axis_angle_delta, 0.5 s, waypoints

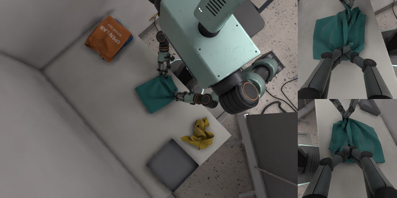R 135 -57 51, 39 71 -59, 86 -6 50, 0, tips 0 0 144, 12 -5 144, -12 6 148. L 143 90 53, 39 -55 -74, -86 6 -50, 0, tips 0 5 146, 12 -1 147, -12 -7 147. Base. Camera 377 129 1322, -6 -9 -99, -84 55 0

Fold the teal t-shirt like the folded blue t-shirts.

right position: -0.7 0.0 -1.3; rotation: -0.20 -0.97 -0.11 4.4; thumb: 0.0 0.9 -0.5; index: 0.0 -0.4 -0.2; middle: 0.0 -1.2 -0.6
left position: -0.5 0.0 -1.3; rotation: -0.05 -1.00 0.01 4.0; thumb: 0.0 -1.5 -0.8; index: 0.0 1.1 -0.6; middle: 0.0 1.3 -0.6
base: 0.0 0.0 0.0
